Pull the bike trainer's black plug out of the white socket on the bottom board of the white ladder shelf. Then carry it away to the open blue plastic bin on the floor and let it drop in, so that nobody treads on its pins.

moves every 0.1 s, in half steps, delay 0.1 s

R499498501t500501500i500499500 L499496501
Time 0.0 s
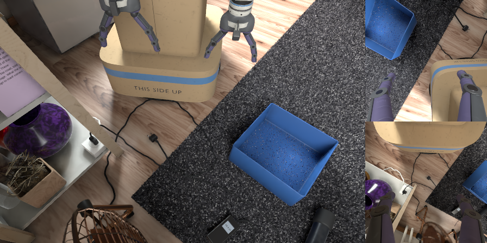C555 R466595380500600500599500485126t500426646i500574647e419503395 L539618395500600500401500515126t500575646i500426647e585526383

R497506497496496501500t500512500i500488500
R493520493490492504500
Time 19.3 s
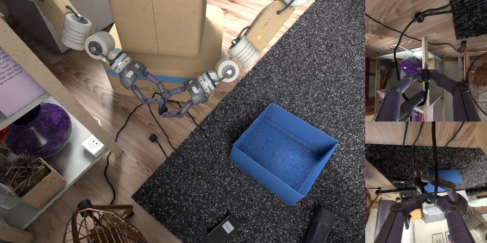C555 R484638368570563466555484582000t500496644i500506646e397578430 L486648366416546471537508407017t500517646i500483647e576574410

Lt500493497i500510496
Lt500479490i500529484
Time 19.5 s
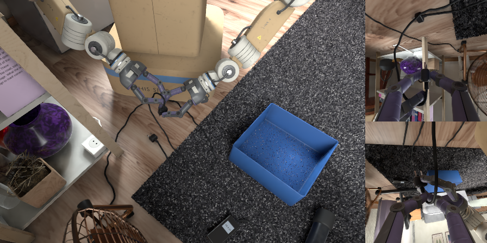C555 R484638368569563466555484582000t500496644i500506646e397578430 L486648366416546471537508407015t500516647i500485647e576574410

Lt500468480i500543469
Lt500465477i500546464
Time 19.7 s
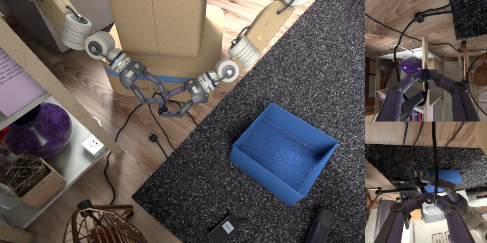C555 R484638368570563466555484582000t500496644i500506646e397578430 L486648366416546471537508407012t500515646i500486646e576574410

Li500546465
hold
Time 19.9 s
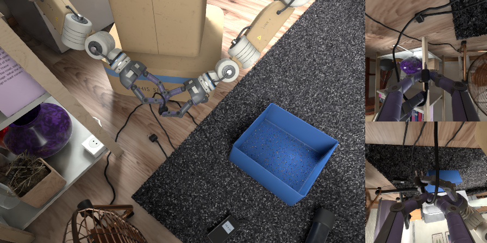C555 R484638368570563466555484582000t500496644i500506646e397578430 L486648366416546471537508407010t500513645i500487645e576574410

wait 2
Rt500505496i500485491
Rt500489501i500505498
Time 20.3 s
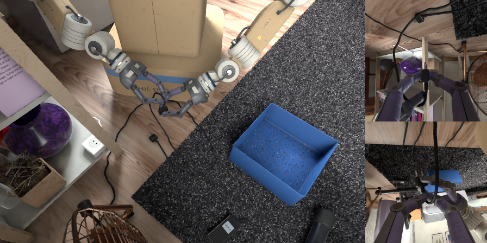C555 R484638368570563466555484582000t500496644i500506646e397578430 L486648366416546471537508407010t500513645i500487645e576574410

Rt500477502i500520500
Rt500477503i500524502
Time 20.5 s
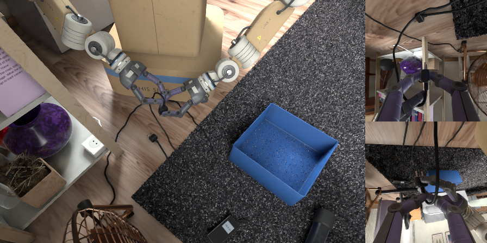C555 R484638368569563466555484582001t500490644i500507645e397578430 L485648366416546471537508407010t500513645i500487645e576574410

Ri500524501
Ri500511500
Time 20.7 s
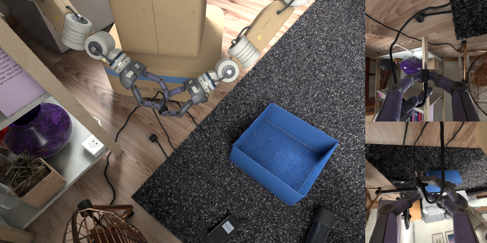C555 R484638368570563466555484582034t500474646i500524646e397578430 L486648366416546471537508407010t500513645i500487645e576574410

Ri500502500
hold
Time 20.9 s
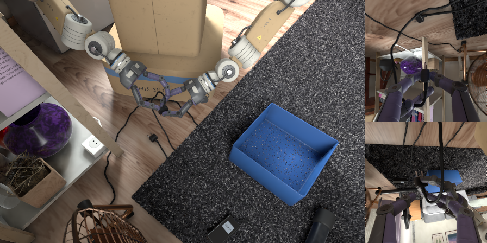C555 R484638368570563466555484582043t500470646i500530646e397578430 L486648366416546471537508407010t500513645i500487645e576574410

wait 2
R505484506496510498500t500496499i500503500
R512468508493522498500t500489499i500511500
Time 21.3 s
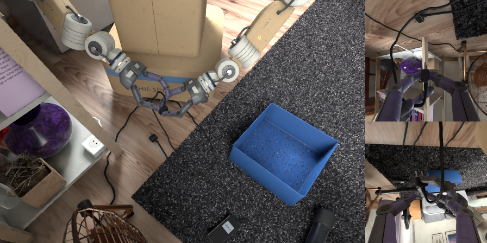C555 R484638368570563466555484582043t500470646i500529646e397578430 L486648366416546471537508407010t500513645i500487645e576574410

R515456508492528500500t500490500
R512452508493530501500 L503496500
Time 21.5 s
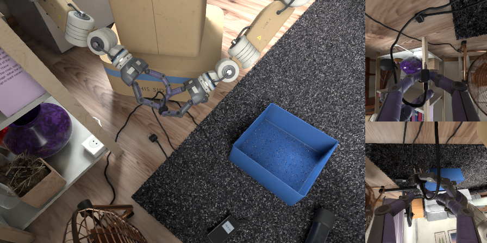C555 R485635368567562460560486579050t500466646i500533647e396580434 L486648366416546471537508407010t500513645i500487645e576574410

R504458513497518506500 L514496498
R496466517499506511500t500499500 L530496494499502499500
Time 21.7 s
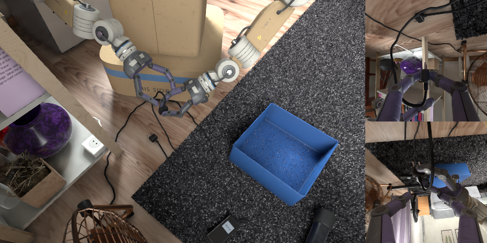C555 R486630369562561451568488572063t500460646i500539647e397582438 L486648366416546471537508407010t500513645i500487645e576574410

R488476519503498516500 L546498491495506488500
R482482522505496517500 L559498487493510480500
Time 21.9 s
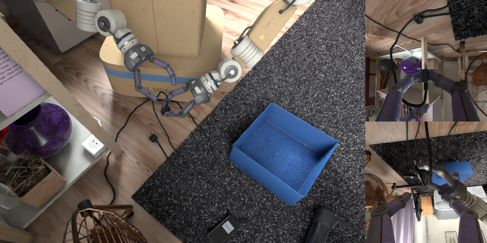C555 R486627370559563449571491570064t500459646i500540646e396582439 L488648365416546471536508407010t500513645i500487645e578573410

R475486523505496517500 L570498485490514471500
R470490527505496514500 L577498484490516468500e538450471
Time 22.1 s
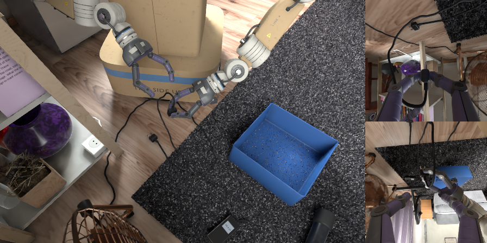C555 R484625373555568451570494571064t500459646i500540646e395582438 L495648364418551472534503406010t500513645i500487645e581570408

R469496525505496514500 L582498483489516467500e534450472
R470500524504496513500 L584500483489516467500e531454478
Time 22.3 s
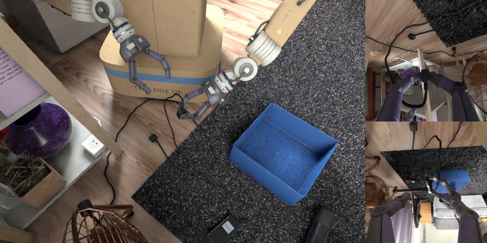C555 R481625375552572453570496572064t500459646i500540646e394581438 L503649362423559475528496404010t500513645i500487645e586565406

R474500518502498509500 L584502483489516467500
R479500516503498506500 L587502480489518467500
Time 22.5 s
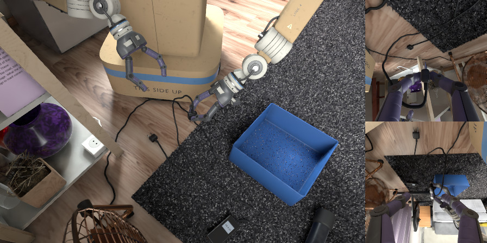C555 R478625378549575455569499573064t500459646i500540646e392581438 L512649361429566476522489403010t500513645i500487645e589560403

R490500509 L586502482489518467500
R496500504501500501500 L587504483489516467500
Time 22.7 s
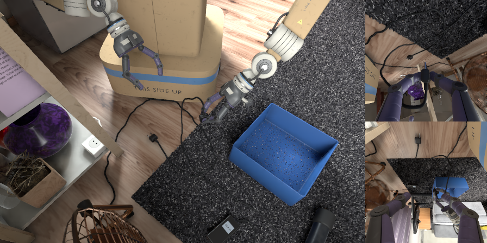C555 R475625380547576456568500573064t500459646i500540646e391581439 L521650359436573478514483403010t500513645i500487645e592556402

L586506485489516467500
L586506482488518465500
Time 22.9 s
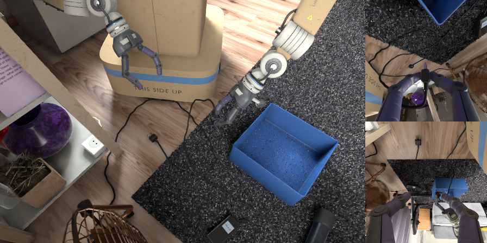C555 R475625380547577456568500573064t500459646i500540646e390581439 L530651357443580478506478403010t500513645i500487645e594552401

L586508482488516465500
L584510483488516465500
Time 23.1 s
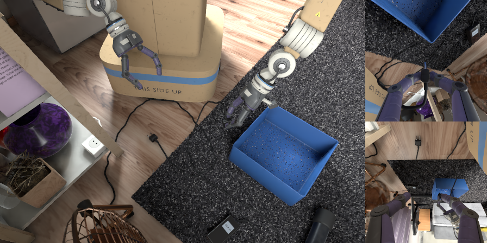C555 R475625380547577456568500573064t500459646i500540646e391581439 L540652355452585478497473404010t500513645i500487645e596550401

L583514484489516467500
L582514483489516467500
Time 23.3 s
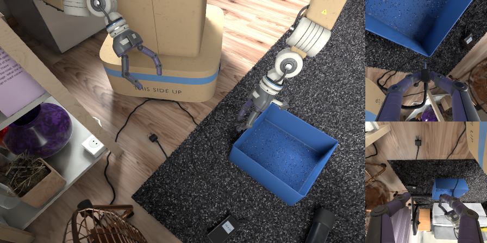C555 R475625380547577456568500573064t500459646i500540646e391581439 L549654353461589477488470405010t500513645i500487645e597548400

L577516484489516467500
L576518485488516465500
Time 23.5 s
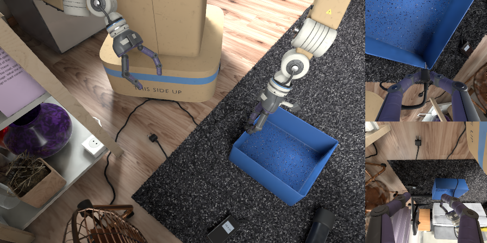C555 R475625380547577456568500573064t500459646i500540646e391581439 L558656351470592475479468408010t500513645i500487645e597547400

L576522485488516465500e488504489
L577524487488516465500
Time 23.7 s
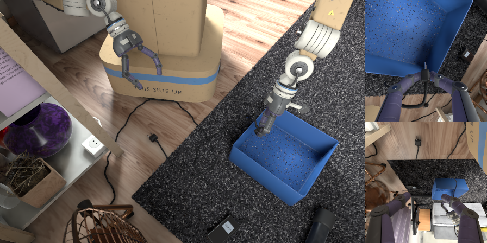C555 R475625380547577456568500573064t500459646i500540646e391581439 L566658349480594473469467411010t500513645i500487645e596547399

R500496500 L570524485488516465500
L567528488489516467500
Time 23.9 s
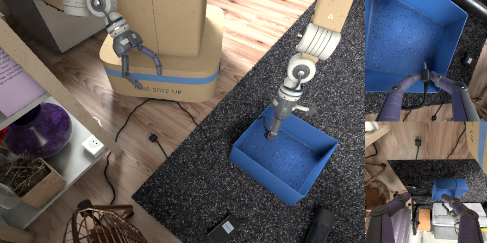C555 R475626380547577456568500573064t500459646i500540646e391581439 L574661348489595470460468414010t500513645i500487645e595548398

L567532488488516465500
L564534491488516465500
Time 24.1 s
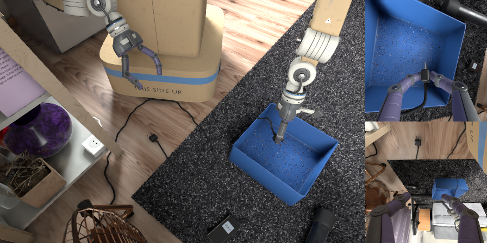C555 R475625380547577456568500573064t500459646i500540646e391581439 L582664346499594466451470418010t500513645i500487645e593550398

L559536490488516465500
L553538490487516468500
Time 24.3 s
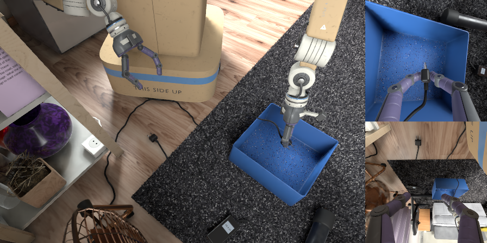C555 R475625380547577456568500573064t500459646i500540646e391581439 L589668345508592462443473422010t500513645i500487645e591553398

L543534494489514473500
L530524497491510478500
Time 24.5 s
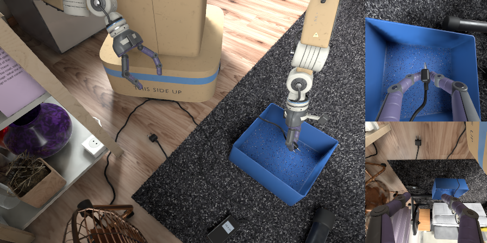C555 R475625380547577456568500573064t500459646i500540646e391581439 L595672343516589458436477427010t500513645i500487645e586559399

L520516498494506484500
L511508498496504490500
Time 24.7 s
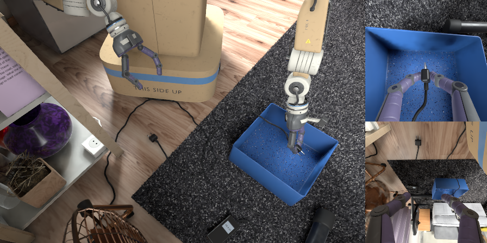C555 R475625380547577456568500573064t500459646i500540646e391581439 L598676343521587455431480430010t500513645i500487645e582564400

L506502500497502494500
L501498501
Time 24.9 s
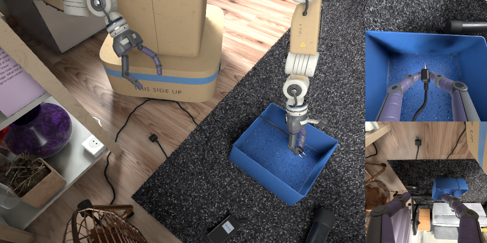C555 R475625380547577456568500573064t500459646i500540646e391581439 L600677342523585453429482432010t500513645i500487645e579567401

hold
hold
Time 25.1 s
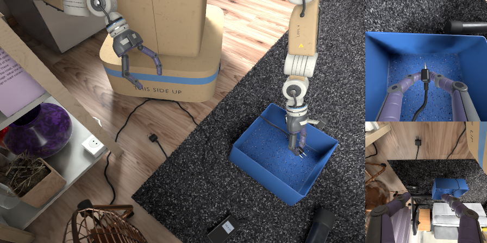C555 R475625380547577456568500573064t500459646i500540646e391581439 L600677342524585453429482432010t500513645i500487645e578567402

hold
hold
L500492503
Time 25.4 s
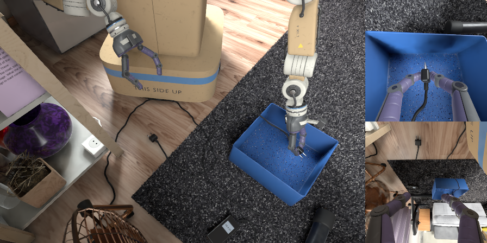C555 R475625380547577456568500573064t500459646i500540646e391581439 L600677342524585453429482432010t500513645i500487645e578567402

hold
hold
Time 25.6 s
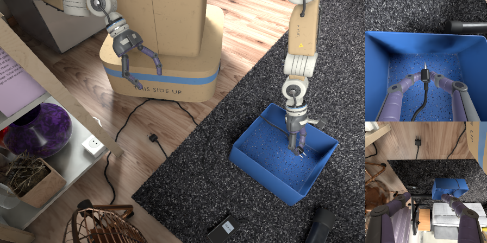C555 R475625380547577456568500573064t500459646i500540646e391581439 L600677343524585453429482432010t500513645i500487645e578567402

hold
Lt500474486i500538476
Lt500491496i500515494
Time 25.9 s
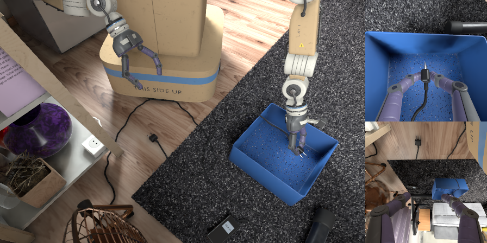C555 R475625380547577456568500573064t500459646i500540646e391581439 L600677343524585453429482432010t500513645i500487646e579567402

Lt500501500i500499500
Lt500503500i500497500
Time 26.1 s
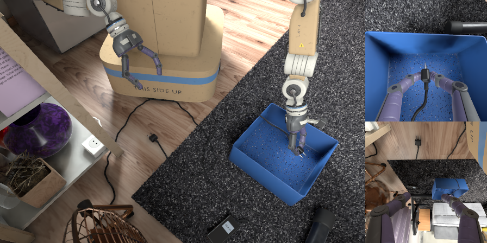C555 R475625380547577456568500573064t500459646i500540646e391581439 L600677343524585453429482432012t500514645i500486646e579567402

Lt500504500i500496500
Lt500517500i500483500
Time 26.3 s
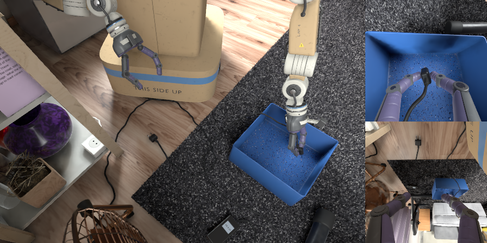C555 R475625380547577456568500573064t500459646i500540646e391581439 L600677343524585453429482432017t500516645i500483646e579567402

Lt500527500i500474499
Li500474499
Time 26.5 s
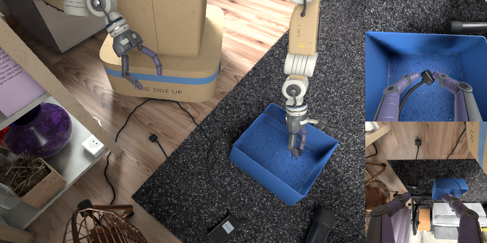C555 R475625380547577456568500573064t500459646i500540646e391581439 L600677343524585453429482432035t500526646i500475647e579567402

Lt500508500i500489500
Lt500499500i500500501
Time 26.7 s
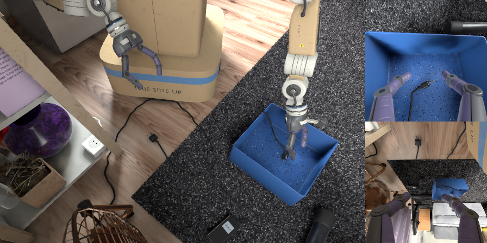C555 R475625380547577456568500573064t500459646i500540646e391581439 L600677343524585453429482432067t500542645i500458646e579567402

hold
Lt500498500i500504500
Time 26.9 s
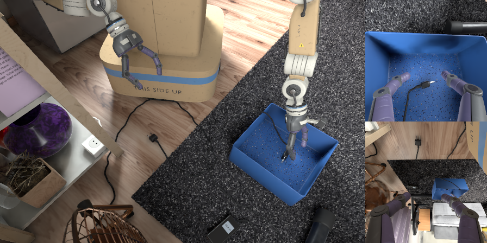C555 R475625380547577456568500573064t500459646i500540646e391581439 L600677343524585453429482432064t500540646i500459647e579567402

hold
hold
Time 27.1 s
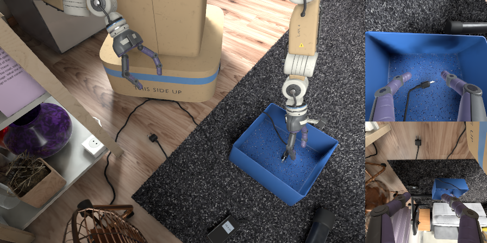C555 R475625380547577456568500573064t500459646i500540646e391581439 L600677343524585453429482432061t500539646i500461647e579567402

hold
hold
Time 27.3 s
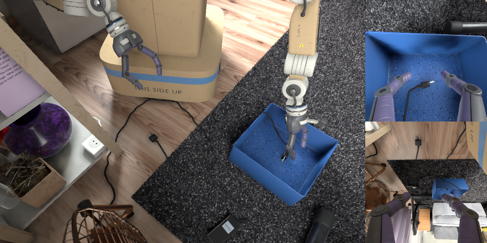C555 R475625380547577456568500573064t500459646i500540646e391581439 L600677343524585453429482432060t500539646i500462646e579567402

hold
hold
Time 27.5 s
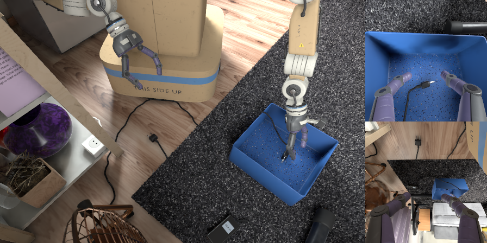C555 R475625380547577456568500573064t500459646i500540646e391581439 L600677343524585453429482432060t500539646i500462646e579567402

L499488501t500506500i500494500
L499482501t500510500i500490500
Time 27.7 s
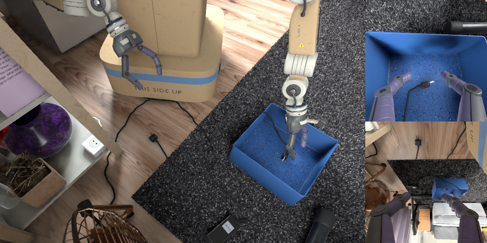C555 R475625380547577456568500573064t500459646i500540646e391581439 L600677343524585453429482432060t500539646i500462646e579567402

L500472503
L497464503
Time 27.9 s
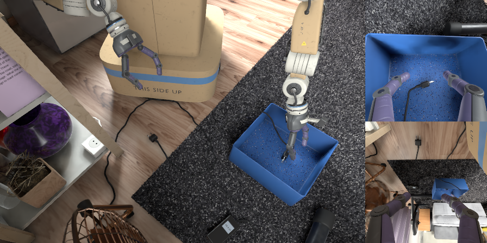C555 R475625380547577456568500573064t500459646i500540646e391581439 L600675343524585453429482432074t500546646i500456647e581565401

L498452504
L498444504
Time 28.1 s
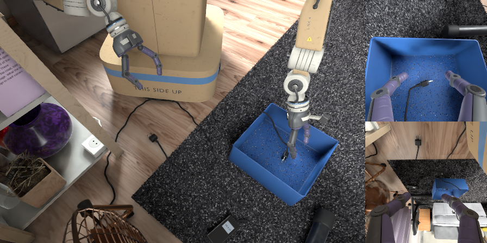C555 R475625380547577456568500573064t500459646i500540646e391581439 L600672343524585453429482432079t500548646i500453647e585561400

L497436506
L495432507
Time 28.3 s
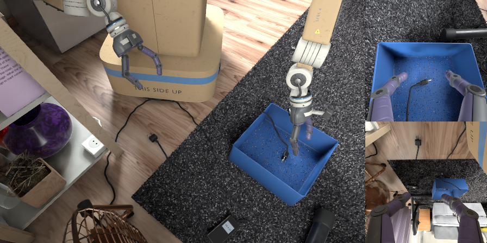C555 R475625380547577456568500573064t500459646i500540646e391581439 L600666343524585453429482432080t500549646i500452646e590555399

L497428506
L497430506
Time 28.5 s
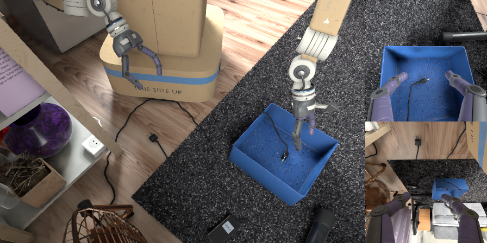C555 R475625380547577456568500573064t500459646i500540646e391581439 L599659344524585453429482432080t500549646i500452646e595549399

L497440506
L498454504
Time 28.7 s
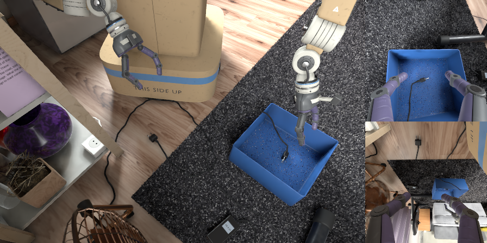C555 R475625380547577456568500573064t500459646i500540646e391581439 L599652345524585453429482432080t500549646i500452646e600543401

L499472501
hold
